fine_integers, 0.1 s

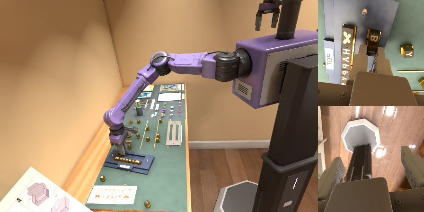R 376 -195 498, 0 0 -100, 0 -100 0, 94. L 187 727 57, 0 0 -100, 83 -55 0, 15. Base. Camera -594 673 729, 85 -18 -50, -26 -96 -11
37622,-19548,49828,-31401,-15,-7,9400,18748,72749,5733,27653,14876,18,1501,0,0,0

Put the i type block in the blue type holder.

37613,-19578,49822,-31400,-13,-8,9400,18820,72836,4917,27659,14877,36,0,-1,0,1
